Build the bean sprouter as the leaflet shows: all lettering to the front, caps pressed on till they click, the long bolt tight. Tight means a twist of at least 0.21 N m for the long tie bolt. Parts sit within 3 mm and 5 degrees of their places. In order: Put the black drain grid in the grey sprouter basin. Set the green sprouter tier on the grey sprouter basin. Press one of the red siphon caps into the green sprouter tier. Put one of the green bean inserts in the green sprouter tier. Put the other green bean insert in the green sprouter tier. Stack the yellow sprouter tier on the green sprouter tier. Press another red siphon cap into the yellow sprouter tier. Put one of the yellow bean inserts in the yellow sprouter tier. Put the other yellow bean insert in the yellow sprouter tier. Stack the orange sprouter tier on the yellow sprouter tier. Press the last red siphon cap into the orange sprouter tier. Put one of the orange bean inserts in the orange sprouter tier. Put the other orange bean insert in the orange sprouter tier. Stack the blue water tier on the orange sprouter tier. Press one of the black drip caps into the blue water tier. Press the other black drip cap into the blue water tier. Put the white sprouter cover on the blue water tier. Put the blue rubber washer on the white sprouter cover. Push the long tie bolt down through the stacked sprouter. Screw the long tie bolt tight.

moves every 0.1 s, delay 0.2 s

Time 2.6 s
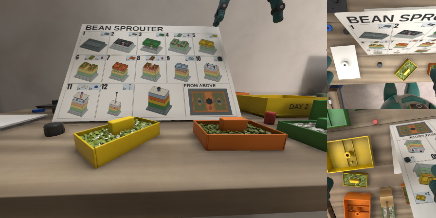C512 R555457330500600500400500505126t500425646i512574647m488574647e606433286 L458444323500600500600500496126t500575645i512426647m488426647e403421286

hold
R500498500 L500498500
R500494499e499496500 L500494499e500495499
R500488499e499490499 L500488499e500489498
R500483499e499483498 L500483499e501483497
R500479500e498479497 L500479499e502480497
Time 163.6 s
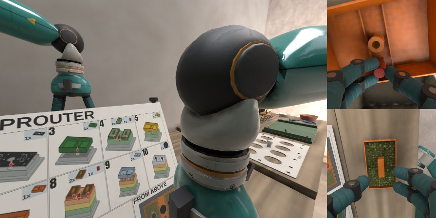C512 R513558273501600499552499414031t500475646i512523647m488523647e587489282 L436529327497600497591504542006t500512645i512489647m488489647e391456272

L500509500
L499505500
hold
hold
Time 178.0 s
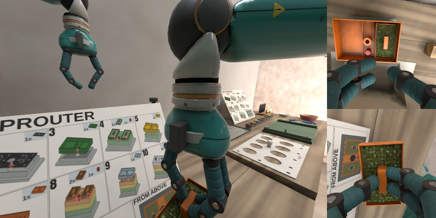C512 R511542286500600500577500437007t500489645i512513646m488513646e586479283 L440499337501600500578499563015t500517646i512485647m488485646e399446274

R496451527500481499500
R496451528500481500500
R496451530500481500500
R496452532500482500500
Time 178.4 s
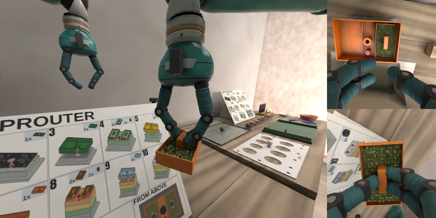C512 R509520298500600500592499460007t500489645i512513646m488513646e583467284 L440499337501600500578499563015t500517646i512485647m488485646e399446274

R495454533500482499500
R494458535500482499500e476476500
R494464535501483500500e475472498
R496475531501486500500e478479498
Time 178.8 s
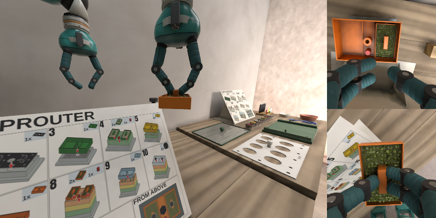C512 R508502310501600499598499483007t500489645i512513646m488513646e576457284 L440499337501600500578500563015t500517646i512485647m488485646e399446274

R497485525501490500500e481489499 Le500496499
R498496515501495500500
hold
R500500500
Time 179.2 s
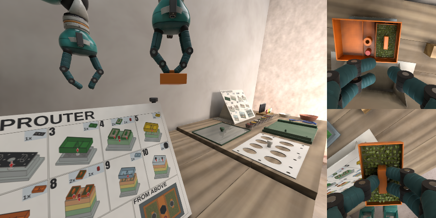C512 R505490324501600500600499504007t500489645i512513646m488513646e566448284 L440498337501600500578499563015t500517646i512485647m488485646e399445274

R501499499500500500500
hold
R500500500
B501499507
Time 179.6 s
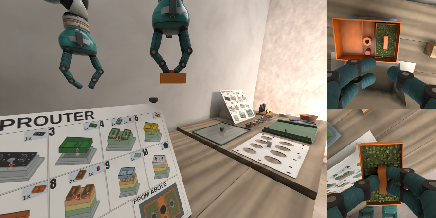C512 R506490325501600500600499505007t500489645i512513646m488513646e566448284 L440498337501600500578499563015t500517646i512485647m488485646e399445274

B503498519
B505498533
B506497544
B507497555
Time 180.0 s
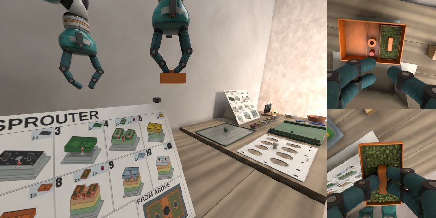C512 R505490325501600500600499505007t500489645i512513646m488513646e567448283 L440498337501600500578499563015t500517646i512485647m488485646e400445275

B509496564
B510496571
B510496575
B510496576
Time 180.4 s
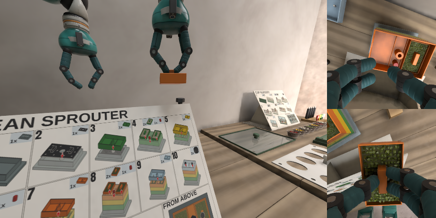C512 R505490325501600500600499505007t500489645i512513646m488513646e568448281 L440498337501600500578499563015t500517646i512485647m488485646e401445276

B510495574
B510495571
B509496565
B508497556
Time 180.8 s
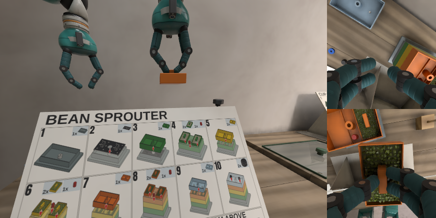C512 R505490325501600500600499505007t500489645i512513646m488513646e568448281 L440498337501600500578499563015t500517646i512485647m488485646e401445276

B506497546
B504498534
B503499521
hold
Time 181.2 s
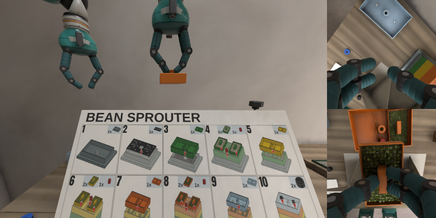C512 R505490325501600500600499505007t500489645i512513646m488513646e567448282 L440498337501600500578499563015t500517646i512485647m488485646e400445275

hold
hold
hold
hold
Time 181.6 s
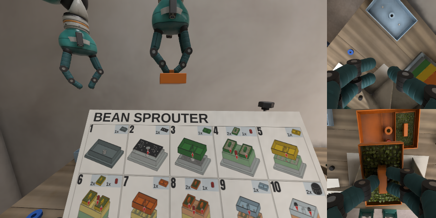C512 R505490325501600500600499505007t500489645i512513646m488513646e566448283 L440498337501600500578499563015t500517646i512485647m488485646e399445274

hold
R499501501
R497504507
R494510514
R492521519
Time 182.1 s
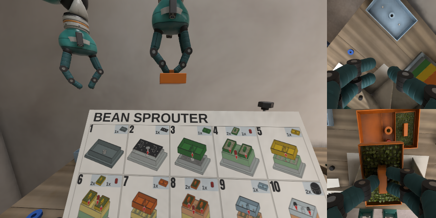C512 R505490325501600500600499505007t500489645i512513646m488513646e566448284 L440498337501600500578499563015t500517646i512485647m488485646e399445274

R490530521
R490536522
R491538520
R493538517501499500500
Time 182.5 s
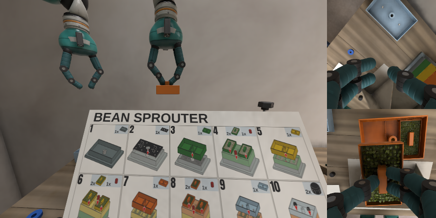C512 R502499332501600500600499505007t500489645i512513646m488513646e559453285 L440498337501600500578499563015t500517646i512485647m488485646e399445274

R494535514
R496528510
R497519505
R499509502
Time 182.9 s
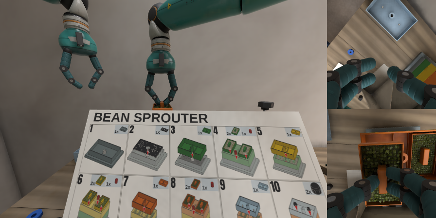C512 R499515340501600501600499506007t500489645i512513646m488513646e551462286 L440498337501600500578499563015t500517646i512485647m488485646e399445274

R500503501
hold
hold
R499503499
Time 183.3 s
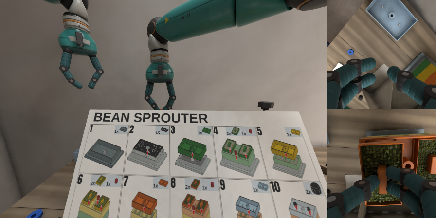C512 R498520341501600501600499506007t500489645i512513646m488513646e550465287 L440498337501600500578499563015t500517646i512485647m488485646e399445274

R499506498
R500509499
R500511500
R500517500
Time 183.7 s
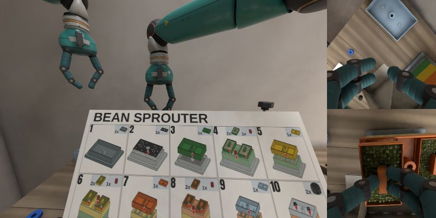C512 R498522341501600501600499506007t500489645i512513646m488513646e550466287 L440498337501600500578499563015t500517646i512485647m488485646e399445274

R500521499
R500519500
R500514500
R500511500
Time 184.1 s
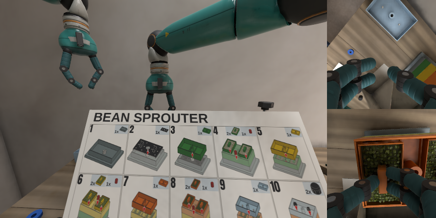C512 R498529341501600501600499506007t500489645i512513646m488513646e551469287 L440498337501600500578499563015t500517646i512485647m488485646e399445274

R500510500
R500506500
hold
hold
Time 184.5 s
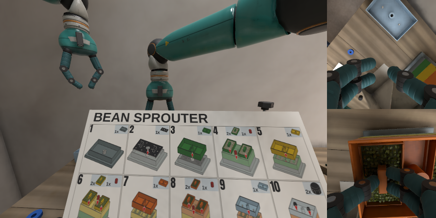C512 R498534341501600501600499506007t500489645i512513646m488513646e551472287 L440498337501600500578499563015t500517646i512485647m488485646e399445274

Rt500509496i500491497m500491497
Rt500503499i500497499m500497499
Rt500499500i500501500m500501500
Rt500498500i500502500m500502500
Rt500497500i500503500m500503500
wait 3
Rt500498500
Rm500502500
Rt500498501i500501500
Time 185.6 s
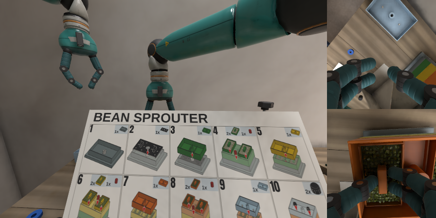C512 R498534341501600501600499506013t500486645i512516646m488516646e551472287 L440498337501600500578499563015t500517646i512485647m488485646e399445274

Rt500498501
hold
R499499500t500497501i500499500m500499500 L499501501t500504500i500496500m500496500
R499491500m500498500 L497507508500501500500t500511500i500489500m500489500
R500480499i500498500 L495514515
R507471496i500499500 L494527520500502500500
R515467491 L494537521500503500500
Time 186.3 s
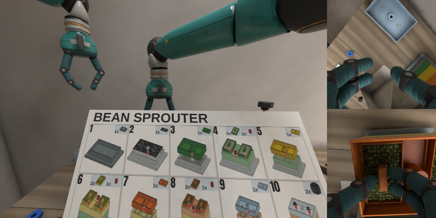C512 R498533341501600501600499506015t500484646i512516646m488517646e550472287 L440499339501600500578499562023t500521646i512481647m488481646e399446275

R525466486 L494544520500504500500
R532467481499500500500 L495546519501504500500
R536469478 L495549518501503500500
R537470477 L495549518501503500500
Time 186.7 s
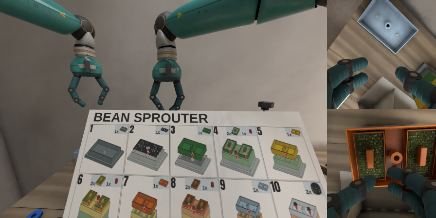C512 R506518336501600501600499506015t500484646i512516646m488516646e560464287 L437516348501600499581499558037t500527646i512474647m488474646e403454280

R538473476 L495548517501504500500
R538475476 L495548516501504500500
R538480476 L495546514500503501500
R536484478 L496543513500503501500
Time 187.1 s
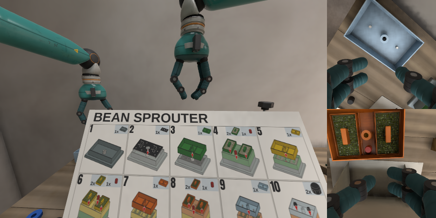C512 R522505326501600501600499506015t500484646i512516646m488516646e580457283 L435537356501600500584499554037t500528646i512474647m488474646e409466285

R529490482 L498533510
R521495487 L498523506501502500500
R511498493 L498511503
R503500498 L499505501
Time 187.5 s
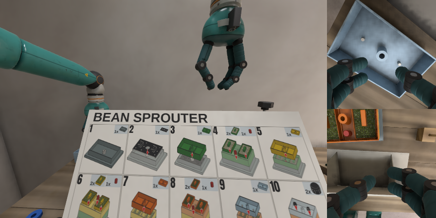C512 R535499317500600501600500506015t500484646i512516646m488516646e595454276 L433554361501600500586500551037t500528646i512474647m488474646e418479289

R500501500499500500500
hold
L500501500
L501505500
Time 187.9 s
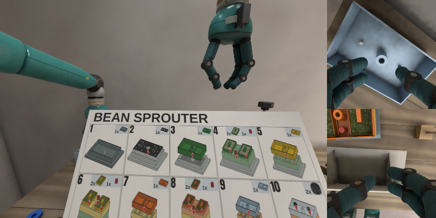C512 R537499316500600500600500506015t500484646i512516646m488516646e598454275 L433556361501600500587499550037t500528646i512474647m488474646e419481289

L501511499
L501514500
L501514500t500495500i500504500m500504500
L501515500i500505500m500505500
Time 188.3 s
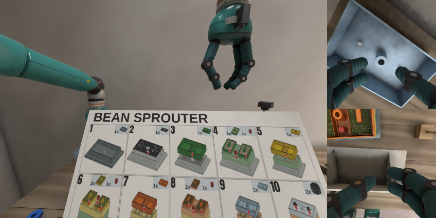C512 R537499316500600499600500506015t500484646i512516646m488516646e598454275 L433559361501600500587499550037t500528646i512474647m488474646e420482289

L499515500t500495500i500505500
L500515500t500495500i500505500m500505500
L500512500t500495500i500505500m500505500
L500506500t500495500i500505500
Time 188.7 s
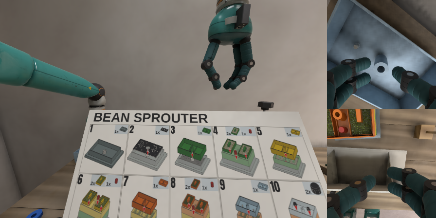C512 R537499316500600499600500506015t500484646i512516646m488516646e598454275 L433565361501600500587499550027t500522646i512478647m488478646e422487289

L500502500t500495500i500505500m500505500
Lt500495500i500505500m500505500
Lt500500499i500505500m500505500
L500500500t500501500i500501500m500505500
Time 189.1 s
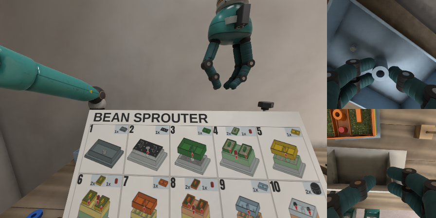C512 R537499316500600500600500506015t500484646i512516646m488516646e598454275 L433567361501600501587499550016t500517646i512484647m488484646e424489289

Lt500493498i500504499m500503499
Lt500483493i500510496m500509496
Lt500475488i500517493m500515493
Lt500475487i500519491m500518491
Li500519491m500519491
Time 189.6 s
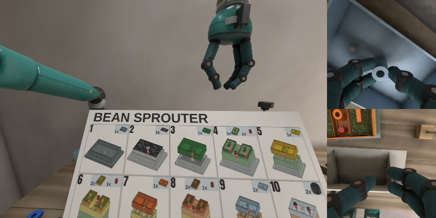C512 R537499316500600499600500506015t500484646i512516646m488516646e598454275 L433568361501600500587499550012t500515645i512486647m488486647e424489289

Li500519491
Lm500518492
hold
hold
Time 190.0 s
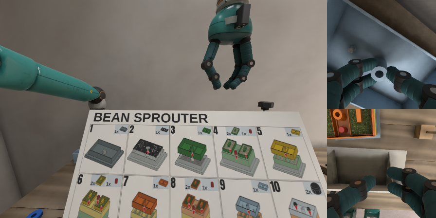C512 R537499316500600499600500506015t500484646i512516646m488516646e598454275 L433568361501600500587499550009t500513645i512487646m488487646e424489289

L502493499500496500500
L504486497500492500500
L507482495500487500500
L509481492500483500500
R500500500 L511481490500481500500
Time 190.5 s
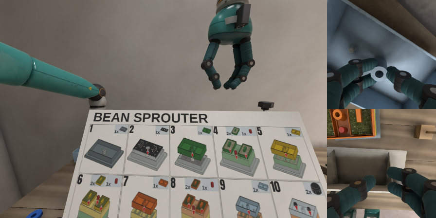C512 R537499316500600499600500506015t500484646i512516646m488516646e598454275 L434564361501600501582499557009t500513645i512487646m488487646e421486289

L511480490500481500500e488478497
L512481490499481500500
L513480490500480500500
L513481490500480500500
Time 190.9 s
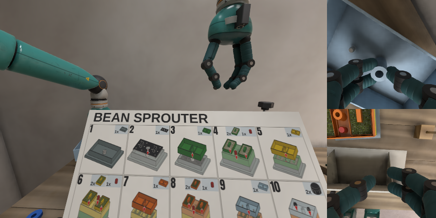C512 R537499316500600499600500506015t500484646i512516646m488516646e598454275 L439556356500600501563499577009t500513645i512487646m488487646e415478288

L512481491499481500500
L513481492499481499500
L513481492500480499500
L513480492500480500500
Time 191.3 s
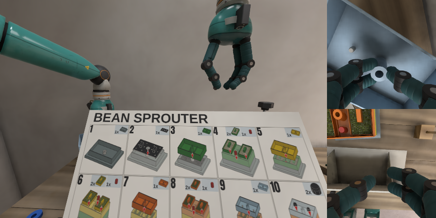C512 R537499316500600499600500506015t500484646i512516646m488516646e598454275 L444548352500600500538500592009t500513645i512487646m488487646e412471287

L513480492499480500500
L514481493499481500500
L514481494500481500500
L514481493500480500500
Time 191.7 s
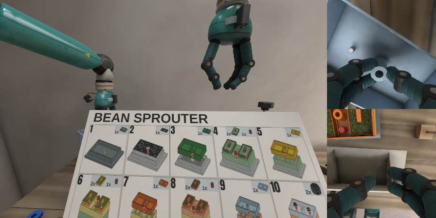C512 R537499316500600499600500506015t500484646i512516646m488516646e598454275 L450540349501600500510500600009t500513645i512487646m488487646e412465286

L514481494499480500500
L515481495499481500500
L515481495500481500500
L515481495500481499500
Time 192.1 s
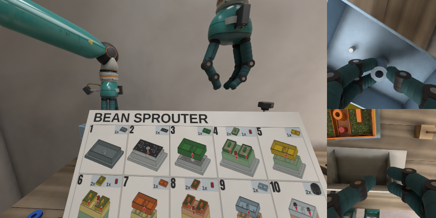C512 R537499316500600499600500506015t500484646i512516646m488516646e598454275 L456532346500600499481501598009t500513645i512487646m488487646e413460286

L515481496500480499500
L516481497500480500500e510486500
L516481497499481500500e512486500
L516482497499481500500
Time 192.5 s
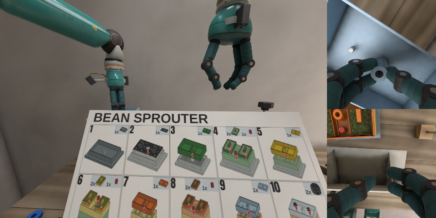C512 R537499316500600499600500506015t500484646i512516646m488516646e598454275 L462525344501600500456501590009t500513645i512487646m488487646e415455286

L516482498500481500500
L517483498500481500500
L517482498500480500500
L517482499500480500500
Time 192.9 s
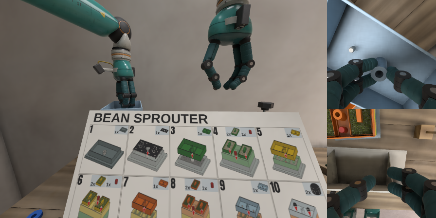C512 R537499316500600499600500506015t500484646i512516646m488516646e598454275 L470516343501600499430501571009t500513645i512487646m488487646e420450286

L518483500500481499500
L518483501500481499500
L518484502500481500500
L519484502500480500500t500477489i500519491m500519491
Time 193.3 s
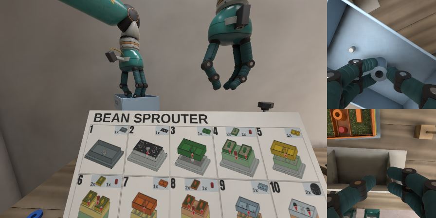C512 R537499316500600499600500506015t500484646i512516646m488516646e598454275 L477509343502600500412502548009t500513645i512487646m488487646e426446286

L520485503500480500500
L520487503500481500500
L521489504500481500500
L521492506500481499500
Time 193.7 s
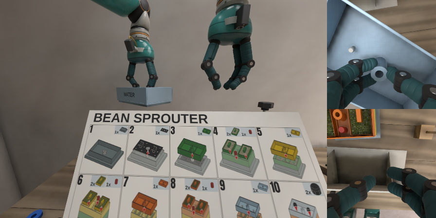C512 R537499316500600499600500506015t500484646i512516646m488516646e598454275 L486502344502600500402502520009t500513645i512487646m488487646e434443286

L522494507500481499500
L522500508500480500500
L521506508501480500500
L517513507501481500500
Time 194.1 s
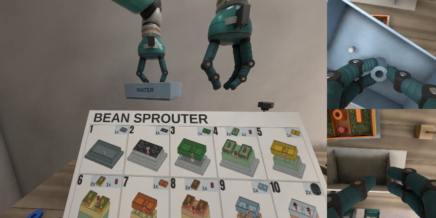C512 R537499316500600499600500506015t500484646i512516646m488516646e598454275 L495499346503600501400503492009t500513645i512487646m488487646e445443287

L512518506500481500500
L508521504500481500500
L506521503501482499500
L504518502501484499500
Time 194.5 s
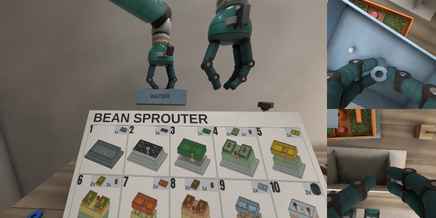C512 R537499316500600499600500506015t500484646i512516646m488516646e598454275 L501506349502600501407502463009t500513645i512487646m488487646e456449288

L502516501500487500500
L501510500500492500500
hold
hold
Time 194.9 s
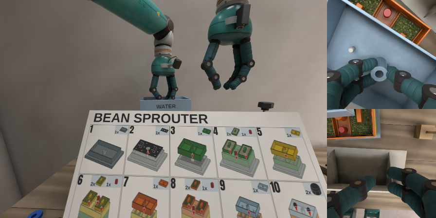C512 R537499316500600499600500506015t500484646i512516646m488516646e598454275 L503513350502600502417503444009t500513645i512487646m488487646e457452288

hold
hold
B496495500
B489487501
B482479502
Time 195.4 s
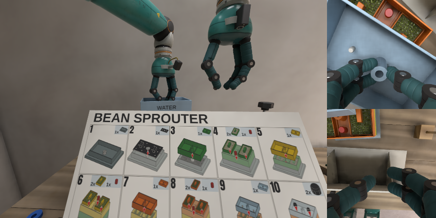C512 R537499316500600499600500506015t500484646i512516646m488516646e598454275 L503513350502600503418503443009t500513645i512487646m488487646e456452289

B480476502
B483479502
B489487501
hold
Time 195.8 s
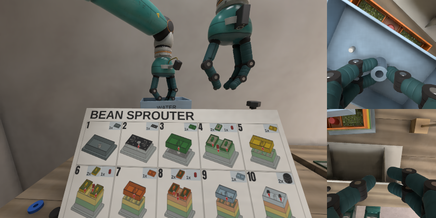C512 R537499316500600499600500506015t500484646i512516646m488516646e598454275 L503513350502600503418503443009t500513645i512487646m488487646e456452289

hold
hold
hold
hold
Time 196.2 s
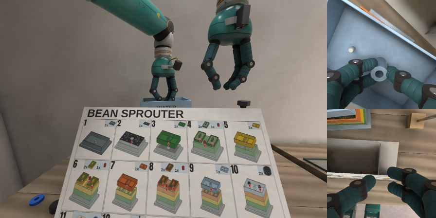C512 R537499316500600499600500506015t500484646i512516646m488516646e598454275 L503514350502600503418503443009t500513645i512487646m488487646e456452288

hold
hold
hold
hold
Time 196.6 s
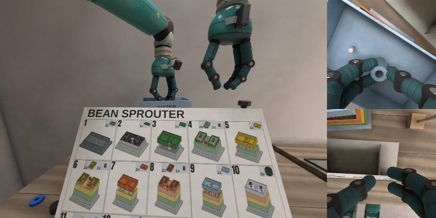C512 R537499316500600500600500506015t500484646i512516646m488516646e598454275 L503513350502600503418503443009t500513645i512487646m488487646e456452289

hold
L499502499500502500500
L499505499500504501500
L499507499500504501500
L500508499
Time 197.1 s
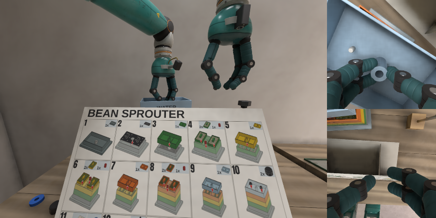C512 R537499316500600499600500506015t500484646i512516646m488516646e598454275 L503514350502600503417503444009t500513645i512487646m488487646e456452289

L499509500500501501500
L499509500500501501500
L500509500500501500500
L500509500
